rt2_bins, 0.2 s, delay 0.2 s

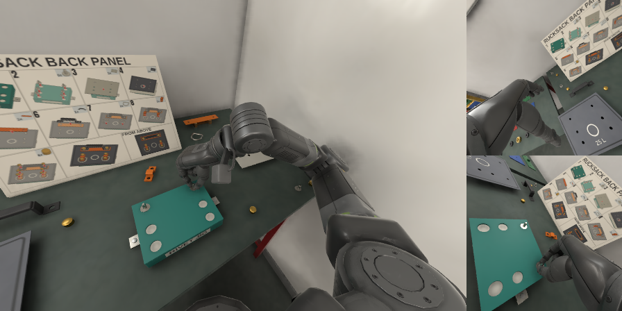R 410 -139 899, 1 4 -100, 77 64 4, 0, tips 15 38 125, 16 57 126, 7 44 69, -10 41 62, -21 39 56. L 415 327 1139, 0 0 -100, -100 0 0, 96, tips 15 12 123, 21 -106 124, 4 -106 125, -13 -107 122, -28 -104 102. Base. Head -35 33. Camera 169 -51 1239, 56 -48 -67, -56 -82 12

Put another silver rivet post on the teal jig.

0 136 125 138 127 127 119 252 128 127 128 128 129 128 128 128 128 128 128 128 128 128 128 128 128 128 128 128 128 0 128 128 128 128 128 128 128 128 128 128 128 128 128 128 128 128 128 128 128 128
